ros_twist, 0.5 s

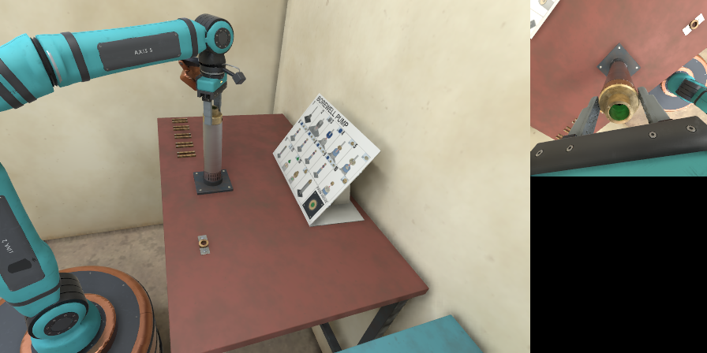R 472 334 251, 0 0 -100, -26 -97 0, 62. Camera 559 -475 624, 9 81 -58, 99 -4 11

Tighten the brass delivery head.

twist: {linear: {x: 0.002, y: -0.001, z: 0.000}, angular: {x: 0.00, y: 0.00, z: -0.37}}
gripper: {position: 0.050}
